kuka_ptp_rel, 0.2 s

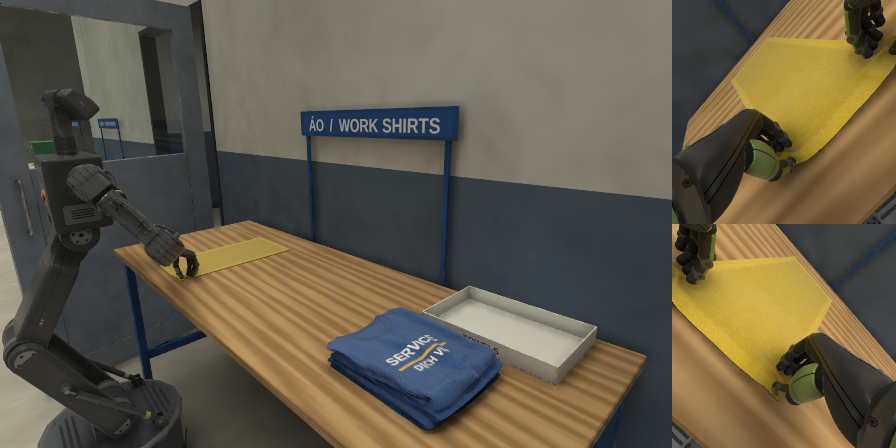R joints 34 48 -84 131 3 -73 73, 322 -111 17, 1 0 -100, 96 27 1, 17, tips 14 30 125, 21 62 125, 4 62 125, -12 61 122, -28 63 109. L joints 30 47 -81 131 1 -76 72, 313 108 17, 1 0 -100, -97 24 -1, 15, tips 15 -30 125, 21 -60 126, 4 -61 125, -13 -60 122, -27 -63 109. Torso joints 472. Base. Camera -161 -1667 619, 61 75 -26, 77 -64 -3

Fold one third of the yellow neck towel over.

R: GRIP(6.0)
R: SET_thumb({thumb_x 0.3, thumb_y 2.9, thumb_z -0.4})
R: SET_index({index_x 0.0, index_y -2.9, index_z 0.1})
R: SET_middle({middle_x 0.0, middle_y -2.9, middle_z 0.1})
R: SET_ring({ring_x 0.0, ring_y -4.0, ring_z 0.0})
R: SET_little({little_x -0.1, little_y -4.4, little_z 0.0})
L: PTP_REL {A1 -0.10, A2 0.03, A3 -0.03, A4 -0.05, A5 -0.12, A6 0.09, A7 0.04}
L: GRIP(3.7)
L: SET_thumb({thumb_x -0.1, thumb_y -3.3, thumb_z 0.2})
L: SET_index({index_x 0.1, index_y 3.4, index_z 0.1})
L: SET_middle({middle_x 0.0, middle_y 3.3, middle_z 0.0})
L: SET_ring({ring_x 0.0, ring_y 4.7, ring_z 0.1})
L: SET_little({little_x 0.0, little_y 3.3, little_z 0.0})
